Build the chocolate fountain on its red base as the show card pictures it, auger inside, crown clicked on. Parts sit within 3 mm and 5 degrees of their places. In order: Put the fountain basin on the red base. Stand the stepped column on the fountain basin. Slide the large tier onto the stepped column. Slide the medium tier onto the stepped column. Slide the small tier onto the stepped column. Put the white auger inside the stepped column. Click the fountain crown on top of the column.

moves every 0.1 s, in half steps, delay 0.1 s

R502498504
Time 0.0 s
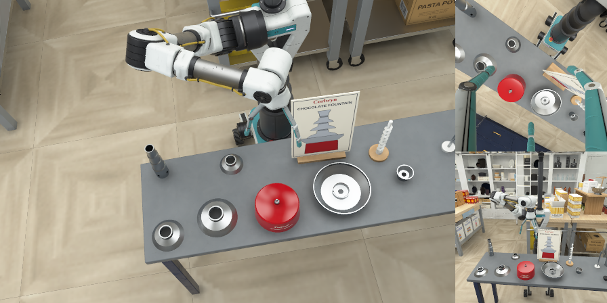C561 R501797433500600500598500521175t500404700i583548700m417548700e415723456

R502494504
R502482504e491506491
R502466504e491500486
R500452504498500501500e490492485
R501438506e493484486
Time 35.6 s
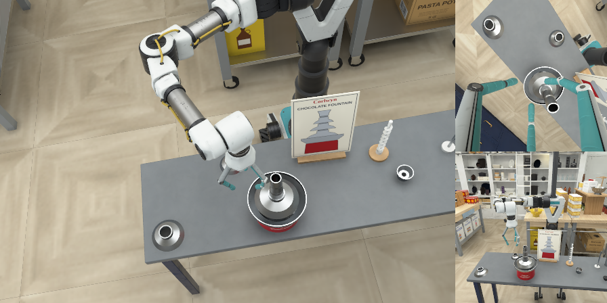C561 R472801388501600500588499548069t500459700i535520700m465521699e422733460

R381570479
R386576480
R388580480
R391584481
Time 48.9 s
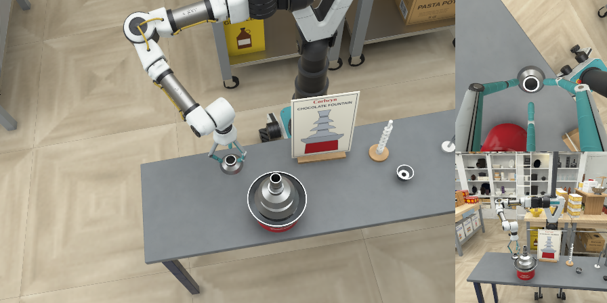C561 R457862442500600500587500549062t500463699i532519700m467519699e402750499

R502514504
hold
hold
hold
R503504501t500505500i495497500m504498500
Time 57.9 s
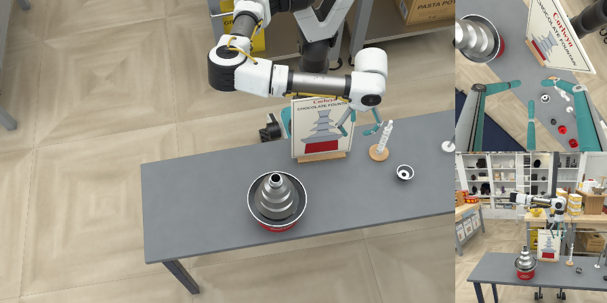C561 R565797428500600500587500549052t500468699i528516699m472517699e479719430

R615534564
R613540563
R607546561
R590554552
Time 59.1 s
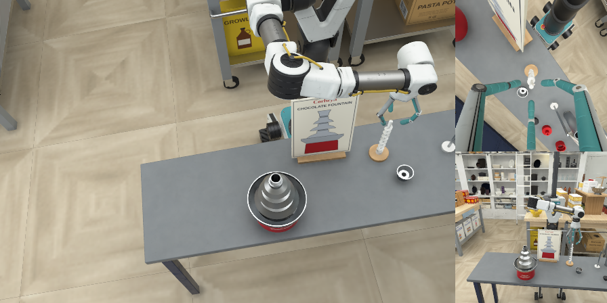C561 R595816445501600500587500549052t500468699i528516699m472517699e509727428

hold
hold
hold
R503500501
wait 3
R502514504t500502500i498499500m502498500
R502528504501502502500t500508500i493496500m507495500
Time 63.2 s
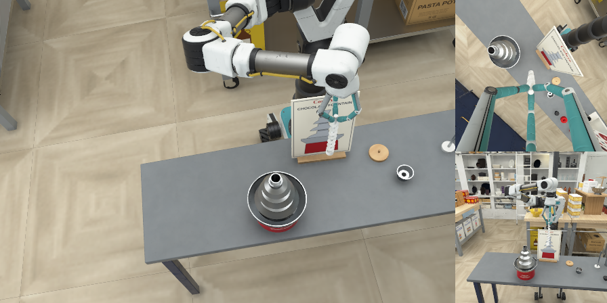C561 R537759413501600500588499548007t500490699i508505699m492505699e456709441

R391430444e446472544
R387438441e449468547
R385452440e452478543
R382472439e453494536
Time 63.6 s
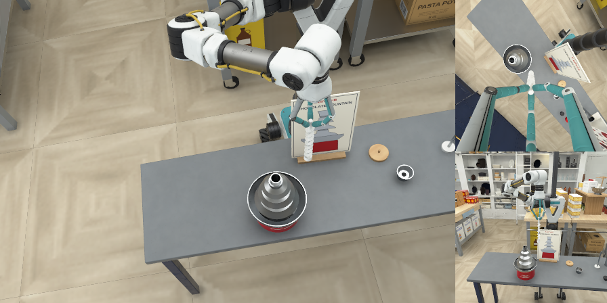C561 R520749404500600501588499548007t500490699i508505699m492505699e449705447

R390492442
R406512452
R433526466
R463534482
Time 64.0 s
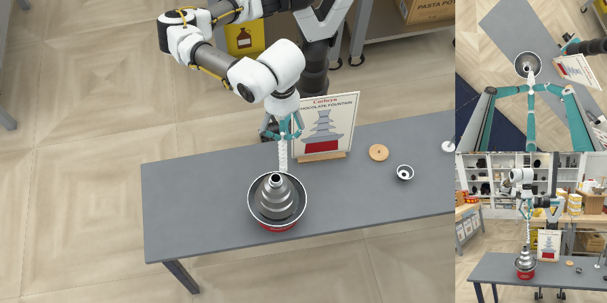C561 R500749394501600501588499548007t500490699i508505699m492505699e441706452

R484530494
R498518501
R502508504
hold
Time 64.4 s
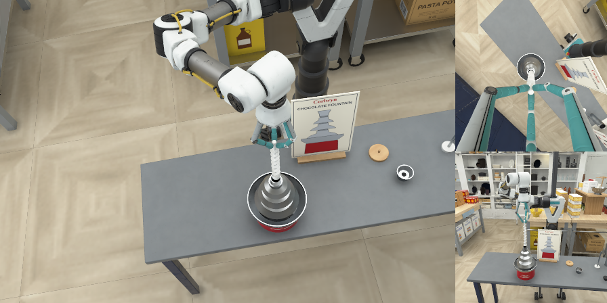C561 R498754393500600500588500548007t500490699i508505699m492505699e439708453

hold
Rt500508497i486494494
hold
hold
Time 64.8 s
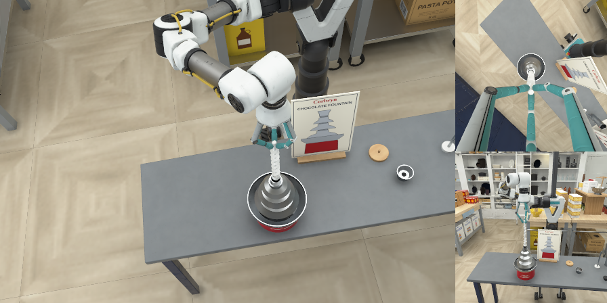C561 R498754393500600500588500548007t500490698i508505699m492505699e439709453

R502498504
R499504503500498500500
R499508503
R499510503
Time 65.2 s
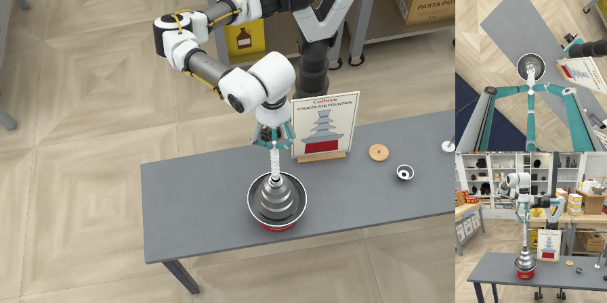C561 R498754393500600500587500548007t500490698i508505698m492505699e439709453

R500512504
R502512504
R502512504
R502512504
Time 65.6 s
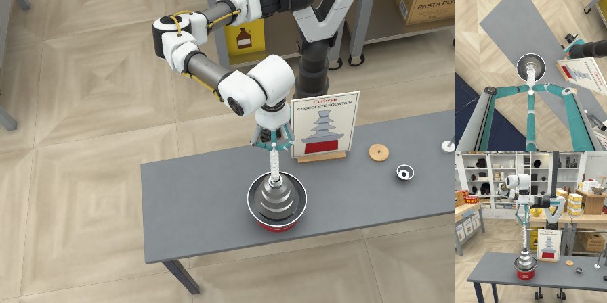C561 R498757393500600500587500549007t500490698i508505698m492505699e438710453

R502512504
R502512504
hold
hold
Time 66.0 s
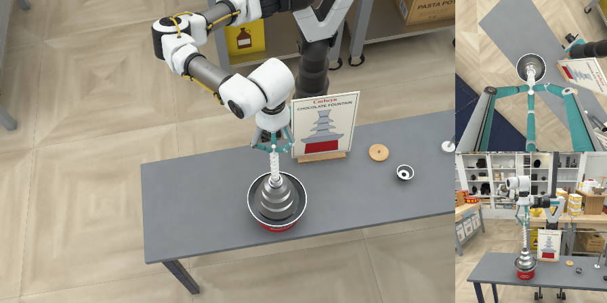C561 R497759393500600500587500549007t500490698i508505698m492505699e437711453

hold
R504498503
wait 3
R502512504i487493495m513493495
R502532504
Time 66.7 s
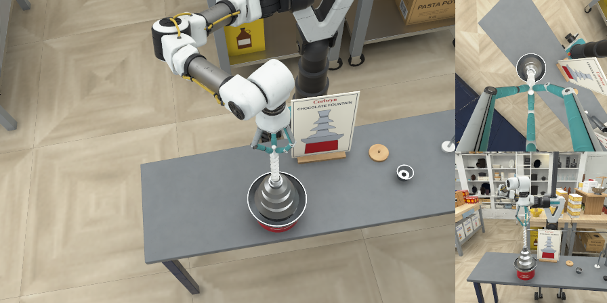C561 R498760392500600500587500549007t500490698i508505698m492505699e437712453

R502560504
R502580504
R504598503e478538504
R504606503e479538503
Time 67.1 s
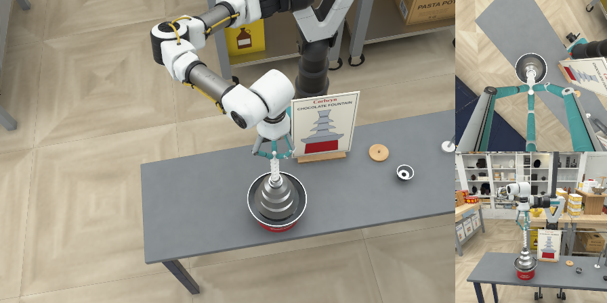C561 R498773392500600500587500549007t500490698i508505699m492505699e434717452

R502610504
R503608505
R502596504
R504580503
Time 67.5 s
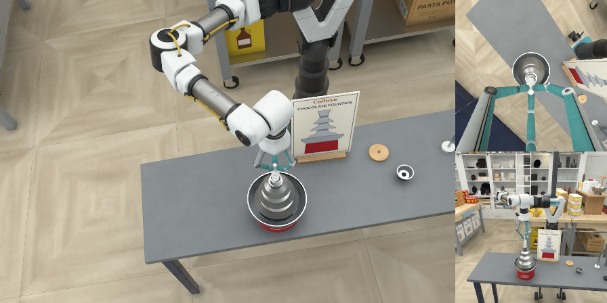C561 R498791393500600501587500549007t500490698i508505699m492505699e432723452

R504562503
R503548505
R502536504497500499500
R502528504
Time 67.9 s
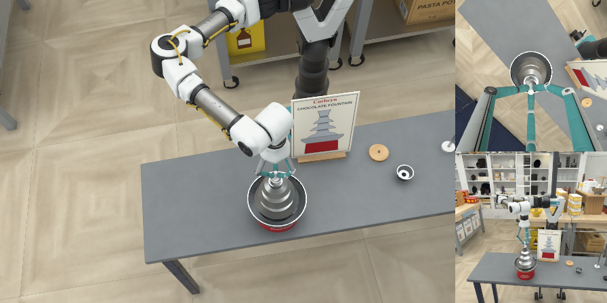C561 R498800393500600501587500549007t500490698i508505699m492505699e432726451

R504518503
R504508503
R504502503
hold
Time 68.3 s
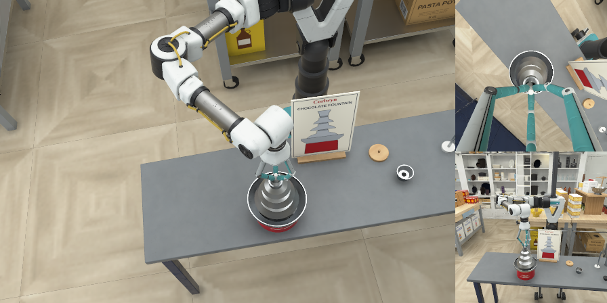C561 R498804393500600500587500549007t500490698i508505699m492505699e431728452

hold
Rt500506499i490495496m510494496
R501496502t500502500i497498499m503498499
R501494502t500499500i501500500m499500500
R502490504t500499499i501501500m499501500
R502476504t500498500i501501500m499501500
R504460505t500498500i502501500m498501500
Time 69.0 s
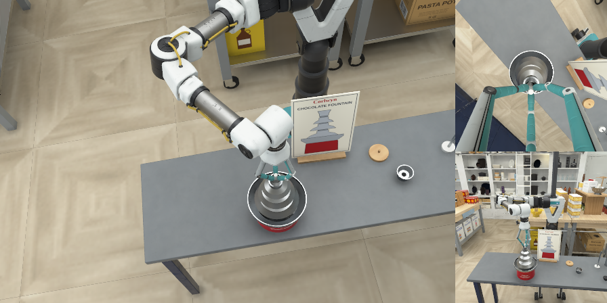C561 R498803393500600500587500549011t500488699i510506699m490506699e431728452

R509444505t500494500i505503500m494503500e505476502
R521436507t500489500i510506500m489506500
R552442515t500484500i514508500m486508500
R585456524t500482501i516509501m485509501
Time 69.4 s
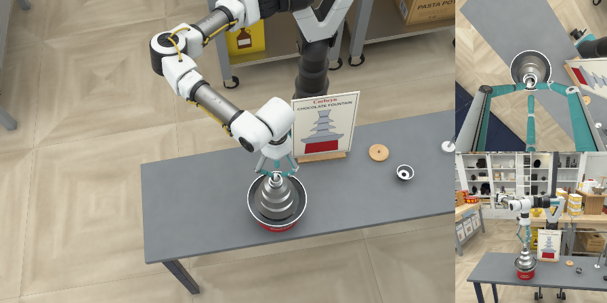C561 R500795393500600499587500549029t500478699i518510699m482510699e432724452

R612480530t500482501i516509501m484509501
R629500533t500489500
R635522535t500495500i506504500
R633538536e581494452
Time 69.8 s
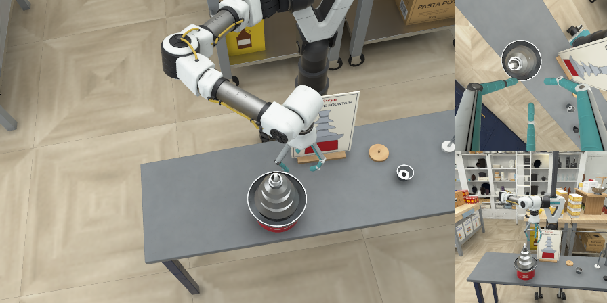C561 R521792398500600499587500549070t500458699i536521700m464521700e445720443

R628554536
R624562536
R621570535
R619576531
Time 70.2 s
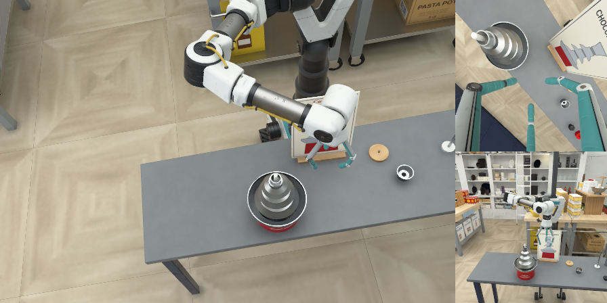C561 R540801403499600500587501549072t500457700i537521700m464521700e456720437

R617580530
R615582531
R612584530
R612584530
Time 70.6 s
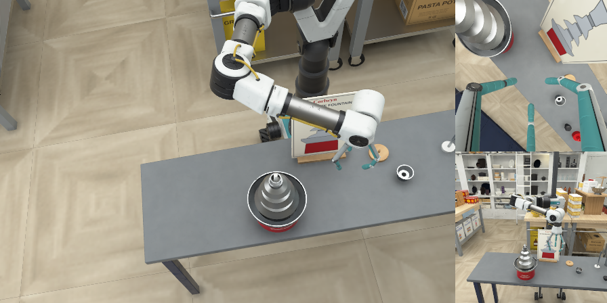C561 R562817408499600500587501549072t500457700i537521700m464521700e478726428

R612586530
R612586530e608546485
R613586532
R613584532
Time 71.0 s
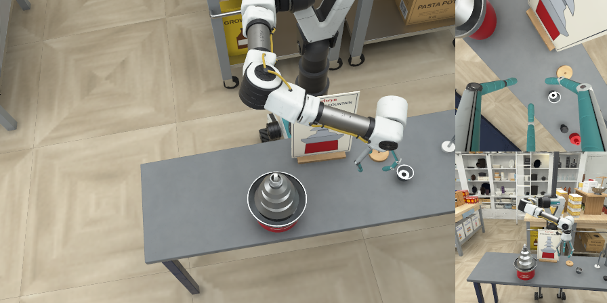C561 R578830412499600500587500549072t500457700i537521700m464521700e492732426

R613582532
R612584530
R610586531
R605588529
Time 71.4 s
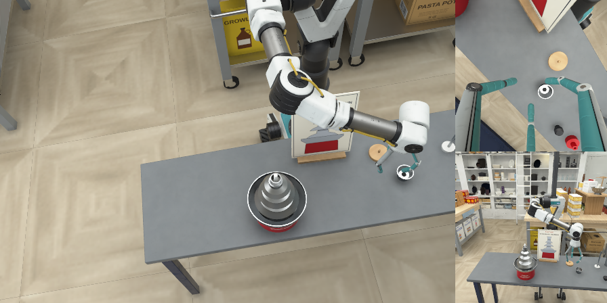C561 R597844417499600500587500549072t500457700i537521700m464521700e511741426

R590584525
R570578522
R545564514
R524550508
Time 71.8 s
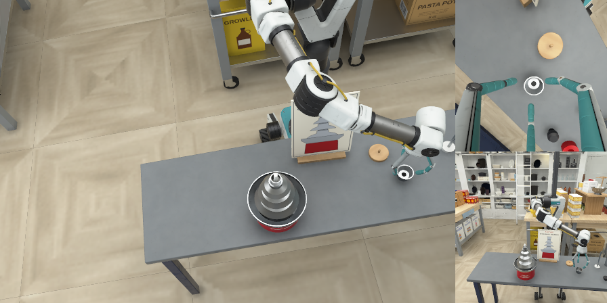C561 R613860421500600500587500549072t500457700i537521700m464521700e530755431

R508530503
R501516502
hold
R502500504500500500500
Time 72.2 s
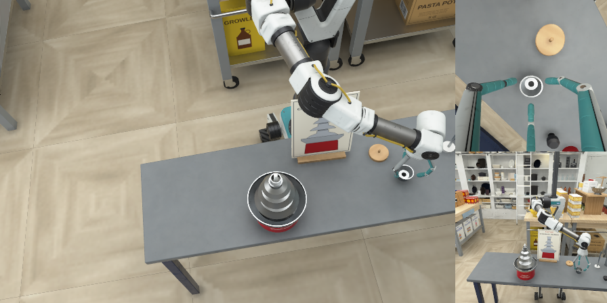C561 R613864421500600500587500549072t500457700i537521700m464521700e531758432

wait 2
R501498502
hold
R501504502t500505500i495497500m505497500
R502514504
R502522504t500505500m505497500
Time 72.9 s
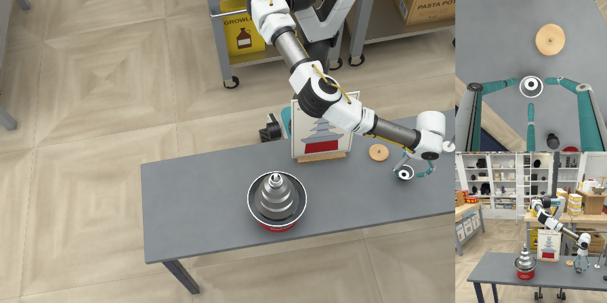C561 R613865421500600500587500549066t500460700i534520700m466519700e531758432

R502528504t500505500i495497500m505497500
R499530503t500505500i495497500m505497500
R499530503t500505500i495497500m506497500
R501528502t500499500i495497500m501500500
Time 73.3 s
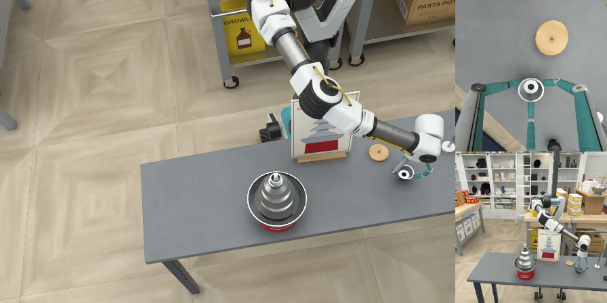C561 R613870421500600500587500549051t500467700i528516700m473515700e532762433

R501526502t500498500i495497500
R501522502i495497500
R501516502i495497500
Ri495497500
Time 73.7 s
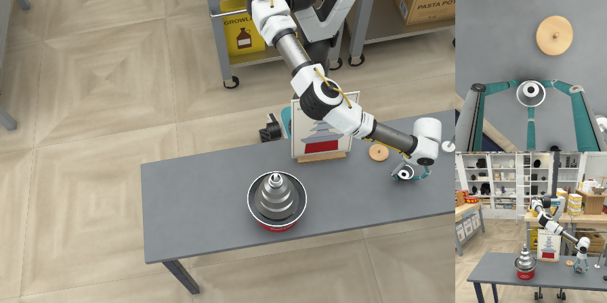C561 R613874421500600500587500549049t500465700i522513700m472516700e533764434

Ri495497500
Ri495497500
Ri495497500
Ri495497500
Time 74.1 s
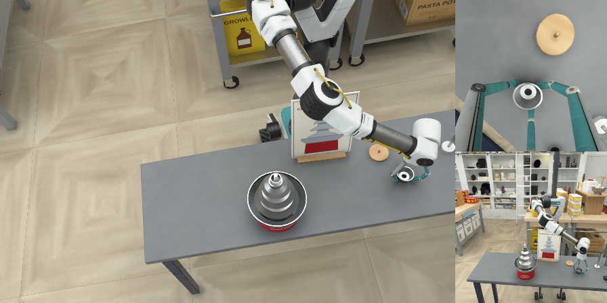C561 R613875421500600500587500549044t500465700i516510700m472516700e533765434

Ri495497500
Ri494497500
Ri494496499m500500499
Ri494496499
